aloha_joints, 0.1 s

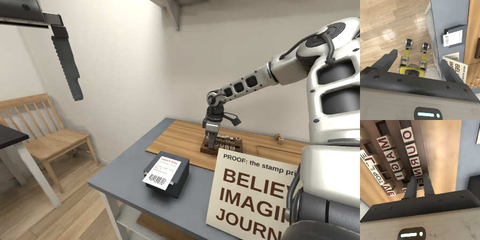R joints -25 130 -5 96 -51 57 152, 397 -463 52, 0 0 -100, -49 87 0, 17. L joints 128 10 -76 77 -55 115 -100, 341 6 356, 0 0 -100, 0 -100 0, 110. Torso joints 312. Base. Camera 111 -57 397, 71 -56 -43, -62 -78 0
[2.232, 0.171, -1.320, 1.340, -0.957, 2.013, -1.744, 1.00, -0.444, 2.262, -0.090, 1.667, -0.897, 0.999, 2.653, 0.15, 0.312, 0.000, 0.000, 0.000]

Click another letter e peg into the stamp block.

[2.232, 0.170, -1.320, 1.337, -0.957, 2.014, -1.746, 1.00, -0.445, 2.261, -0.090, 1.668, -0.896, 0.998, 2.653, 0.08, 0.311, 0.000, 0.000, 0.000]
